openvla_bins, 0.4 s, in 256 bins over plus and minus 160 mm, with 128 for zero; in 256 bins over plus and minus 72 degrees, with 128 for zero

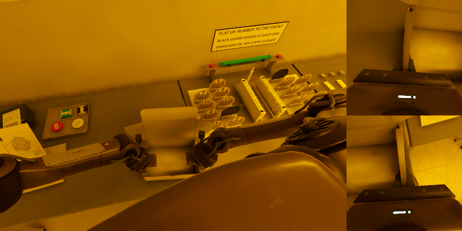R 106 202 771, -1 33 94, 100 -5 3, 9. L -124 216 770, -1 33 94, 100 -5 3, 9. Base. Camera 787, 0 -55 -83

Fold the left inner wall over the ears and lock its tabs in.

127 128 128 128 128 128 0 127 128 128 128 128 128 16 128 128 128
